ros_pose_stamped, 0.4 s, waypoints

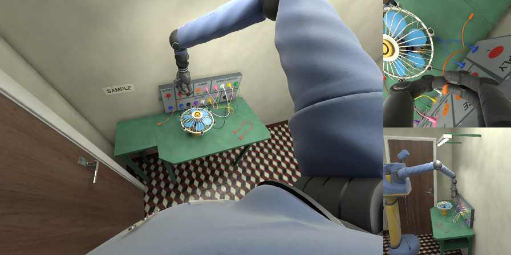R 884 -139 259, 3 -4 -100, 83 56 0, 0, tips 0 -13 160, 15 4 159, -15 11 162. Base. Head -12 53. Camera 132 -21 854, 59 -13 -80, -22 -98 0
pose: {position: {x: 0.8841, y: -0.1389, z: 0.2586}, orientation: {x: 0.471, y: 0.882, z: -0.011, w: 0.021}}
gripper: {position: 0.0000}
thumb: {thumb_x: 0.0000, thumb_y: -0.0134, thumb_z: 0.1601}
index: {index_x: 0.0152, index_y: 0.0040, index_z: 0.1589}
middle: {middle_x: -0.0152, middle_y: 0.0111, middle_z: 0.1621}
base: {forward: 0.0000, left: 0.0000, turn_left: 0.000}
head: {pan: -0.218, tilt: 0.918}

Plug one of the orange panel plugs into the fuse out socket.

pose: {position: {x: 0.8946, y: -0.1662, z: 0.2328}, orientation: {x: 0.267, y: 0.963, z: -0.007, w: 0.029}}
thumb: {thumb_x: 0.0000, thumb_y: 0.0042, thumb_z: 0.1475}
index: {index_x: 0.0152, index_y: -0.0057, index_z: 0.1523}
middle: {middle_x: -0.0152, middle_y: -0.0065, middle_z: 0.1515}
base: {forward: -0.0003, left: 0.0000, turn_left: -0.001}
head: {pan: -0.210, tilt: 0.914}
